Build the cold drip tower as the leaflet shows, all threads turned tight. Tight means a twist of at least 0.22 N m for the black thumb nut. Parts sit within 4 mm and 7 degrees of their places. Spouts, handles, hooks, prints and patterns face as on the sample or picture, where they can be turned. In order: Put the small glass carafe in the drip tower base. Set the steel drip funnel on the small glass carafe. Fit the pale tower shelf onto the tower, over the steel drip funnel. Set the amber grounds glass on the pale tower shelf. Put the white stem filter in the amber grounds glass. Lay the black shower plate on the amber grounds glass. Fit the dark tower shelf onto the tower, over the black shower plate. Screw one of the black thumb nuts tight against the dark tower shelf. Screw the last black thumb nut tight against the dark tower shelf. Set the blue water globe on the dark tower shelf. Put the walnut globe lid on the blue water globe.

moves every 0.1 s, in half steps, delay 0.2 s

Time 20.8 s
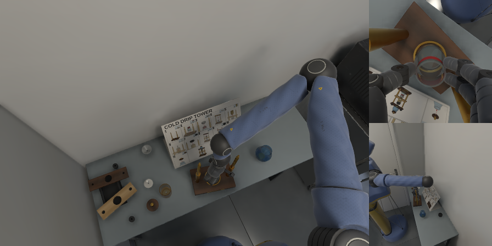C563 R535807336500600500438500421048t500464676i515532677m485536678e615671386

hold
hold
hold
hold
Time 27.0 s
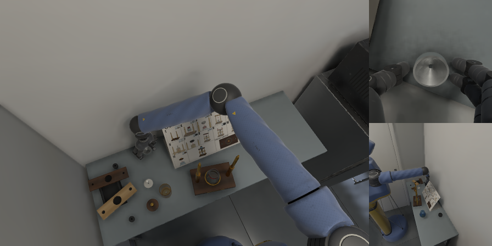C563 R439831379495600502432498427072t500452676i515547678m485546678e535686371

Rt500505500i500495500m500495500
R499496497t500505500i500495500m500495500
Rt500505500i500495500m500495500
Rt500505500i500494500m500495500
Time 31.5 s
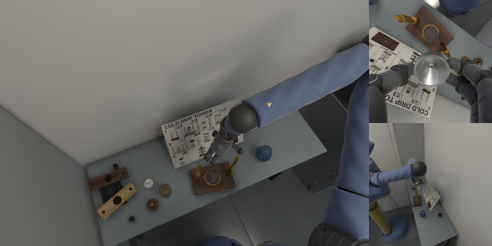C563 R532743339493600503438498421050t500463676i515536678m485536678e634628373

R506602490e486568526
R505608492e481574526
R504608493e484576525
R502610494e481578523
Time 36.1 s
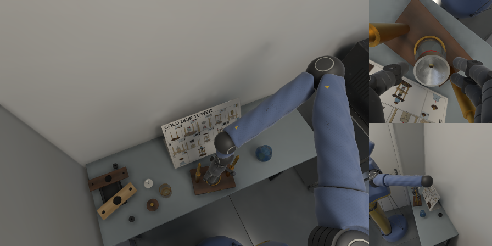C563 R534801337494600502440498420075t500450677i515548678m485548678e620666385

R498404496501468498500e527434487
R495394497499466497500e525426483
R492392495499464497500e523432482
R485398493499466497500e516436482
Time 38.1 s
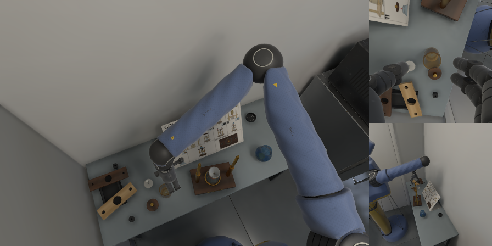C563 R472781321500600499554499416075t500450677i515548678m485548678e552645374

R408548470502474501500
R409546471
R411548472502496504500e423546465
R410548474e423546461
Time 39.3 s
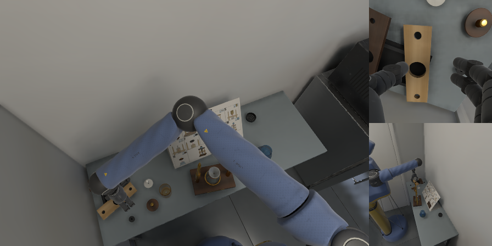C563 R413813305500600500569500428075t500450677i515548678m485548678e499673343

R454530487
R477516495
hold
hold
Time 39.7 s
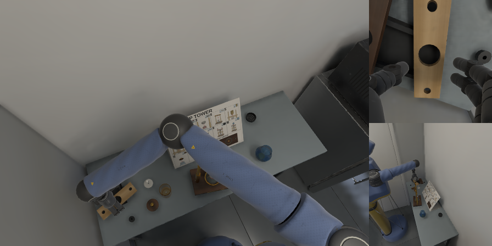C563 R402820302500600500569500427075t500450677i515548678m485548678e491680334

R503498499
hold
hold
hold
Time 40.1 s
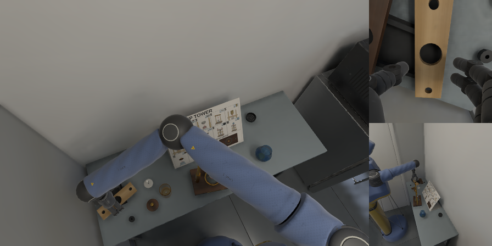C563 R402820302499600500569501427075t500450677i515548678m485548678e491680335

R503498499
hold
hold
hold
R500512500
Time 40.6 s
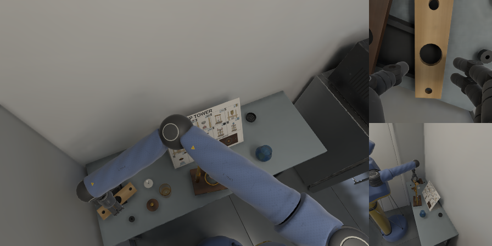C563 R402820302499600500569501427075t500450677i515548678m485548678e492680335

R498524499
R499532497
R499530497501498498500
R499526497
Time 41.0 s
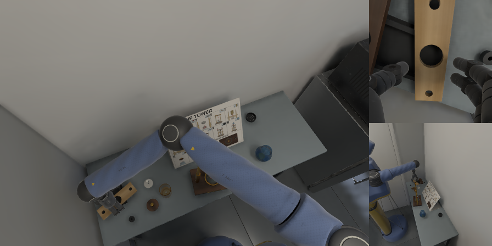C563 R402824302499600500569501427075t500450677i515548678m485548678e491684334

R500518496500500500500e499532497
R502510497
hold
hold
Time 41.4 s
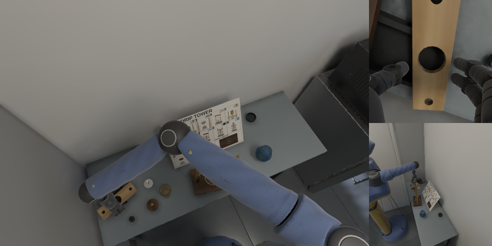C563 R402829302500600500569500427075t500450677i515548678m485548678e491689333

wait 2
Rt500504500i500496500m500496500
Rt500505500i500495500m500495500
Rt500505500i500495500m500495500
Rt500505500i500495500m500495500
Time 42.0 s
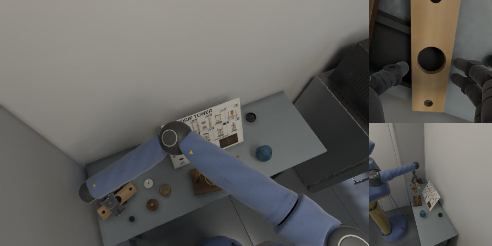C563 R401829302500600500569500428072t500452677i515547678m485547678e491689333

Rt500505500i500495500m500495500
Rt500505500i500495500m500495500
Rt500501500i500499500m500499500
Rt500510498i500493499m500493499
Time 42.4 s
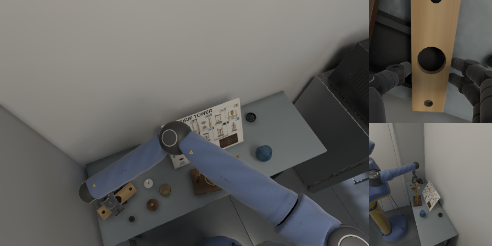C563 R402829302500600500569500428061t500457677i515541679m485541678e491689333

R501494498t500519495i500486497m500486497
R501480498500502500500t500526493i500480496m500480496
R501460498i500480495
R501432498500506500500t500525493i500479495m500479495
R504406498500508500500
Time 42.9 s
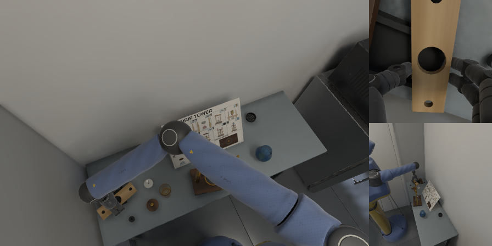C563 R401828302500600500569500427059t500460676i515541678m485541678e491688334

R504392498498510499500
R506386499499510497500e511430509
R509386501499510497500e513426509
R512386503500510500500
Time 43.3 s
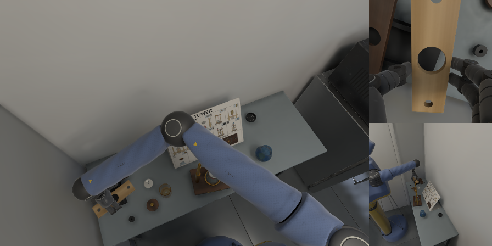C563 R402807302500600500564500423058t500460676i515540678m485540678e494673338

R527394506500510500500
R543400511499510497500
R564416515499510497500
R580426520498510499500
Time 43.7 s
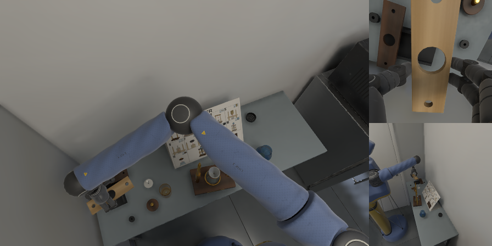C563 R406784303499600500558501418058t500460676i515540678m485540678e502658343

R594438524498510499500e576454556
R598446525499510497500e574428540
R601452524499510497500e578432538
R599454523499510497500e581450540
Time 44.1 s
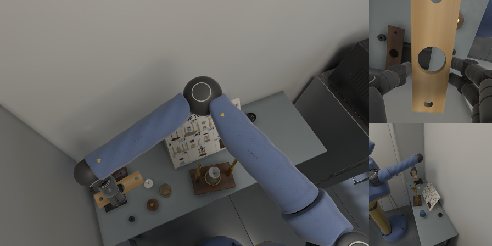C563 R424769308499600500551501414058t500460676i515540678m485540678e518645354

R598452525499510497500
R598450525499508497500
R598448525499508497500
R596448523499510497500
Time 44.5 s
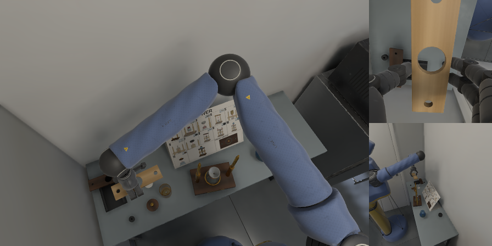C563 R445759314499600501545501411058t500460676i515540678m485540678e538635363

R596446523499510497500e597470531
R598448522499510497500e602468527
R598452525499510497500e605472524
R600456526499510497500e609472519
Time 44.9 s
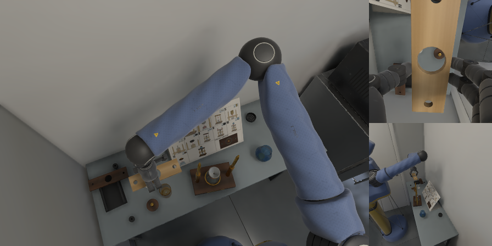C563 R466748319499600501539501408058t500460676i515540678m485540678e559628370

R602460527499510497500e612448503
R604466526499510497500e613450498
R605476524499510497500e617478506
R608488524499510497500e620502512
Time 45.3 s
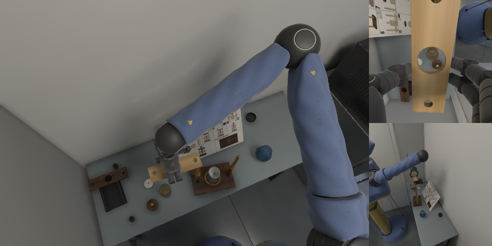C563 R488739325499600501532501405058t500460676i515540678m485540678e583618371

R609502527499510497500e617518513
R606510527499510497500e618522511
R601522524499508497500e611532509
R592528519501506498500e600538507
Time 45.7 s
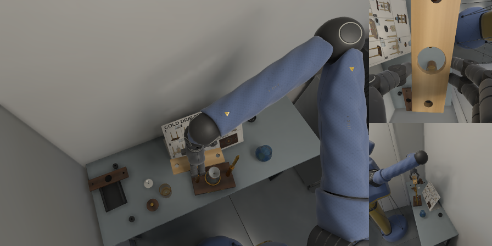C563 R512738331499600500525501403058t500460676i515540678m485540678e609620373

R570532513e574538507
R542532508e543532506
R516520501
R502506497
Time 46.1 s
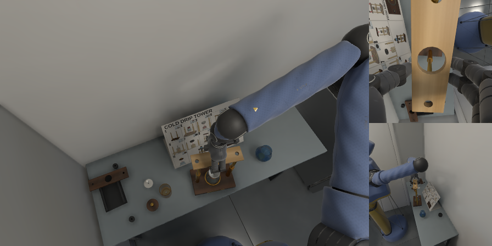C563 R529744336499600500521501402058t500460676i515540678m485540678e625627375

hold
hold
hold
hold
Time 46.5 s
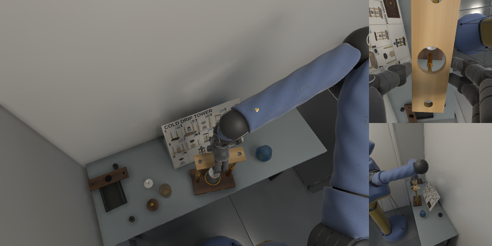C563 R530746336500600500521500402058t500460676i515540678m485540678e625628375

hold
R499496494
hold
hold
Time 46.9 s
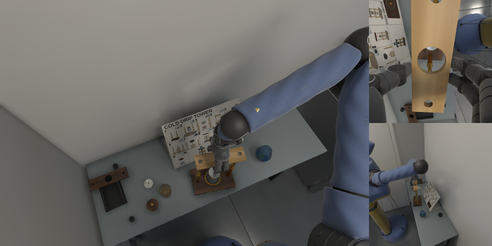C563 R531746336500600500521501402058t500460676i515540678m485540678e625628375

hold
R499498497
R498500496498500499500
R498504496499500497500
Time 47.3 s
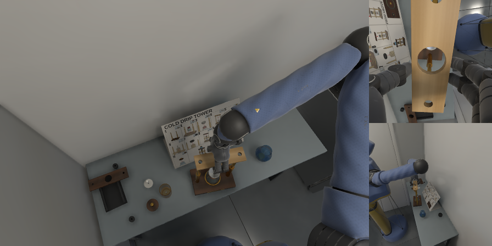C563 R531746336500600500521501402058t500460676i515540678m485540678e625628375

R498508496
R498508496
R499506497
R499506497
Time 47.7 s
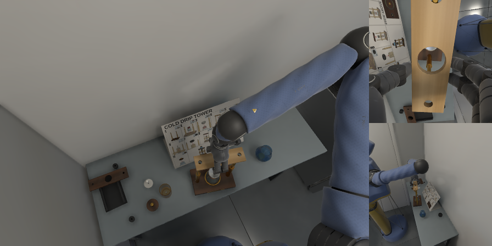C563 R530748336501600500521500402058t500460676i515540678m485540678e623628375

R499508497
R500508496
R500508496
R498508496
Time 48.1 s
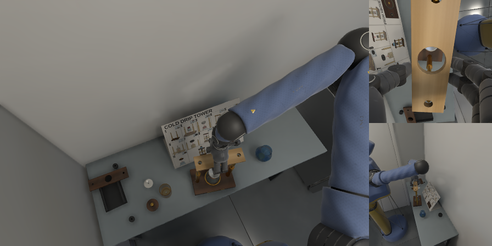C563 R530750336501600500521500402058t500460676i515540678m485540678e623630376

R498508496
R499506497
R499506497
R500506496
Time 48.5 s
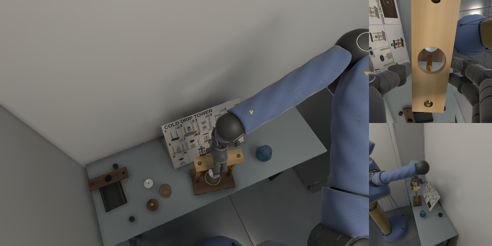C563 R530752336501600500521500402058t500460676i515540678m485540678e622631377

R500508496
R499508497
R498508496
R498508496
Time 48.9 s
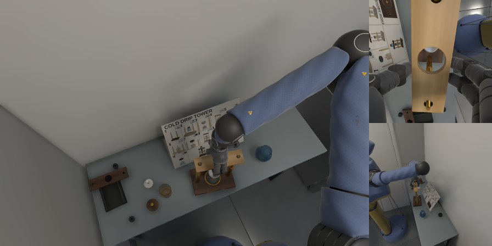C563 R531755336501600500521500402058t500460676i515540678m485540678e621633378

R499508497e506506502
R499506497
R500506496
R500506496
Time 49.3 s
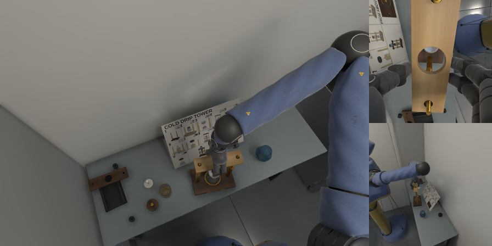C563 R530757336501600500521500402058t500460676i515540678m485540678e620634378

R499504497
hold
hold
hold
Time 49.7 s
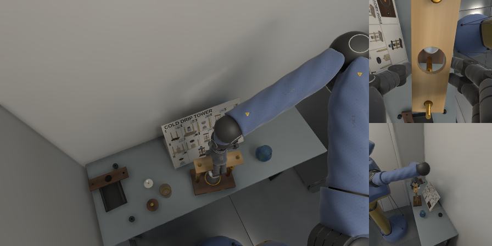C563 R530759336501600500521500402058t500460676i515540678m485540678e620635378

R499516494
R500536496
R499548497
R499550497e492536512
R500552496e492534512
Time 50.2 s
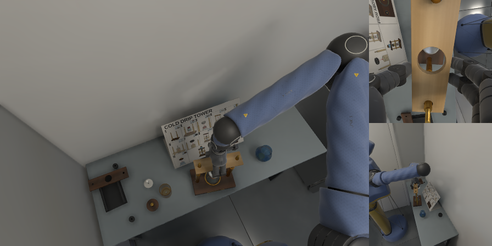C563 R530764336501600500521500402058t500460676i515540678m485540678e618640380

R500550496e495538511
R500550496e494544510
R500550496e496540510
R499552497e496540510
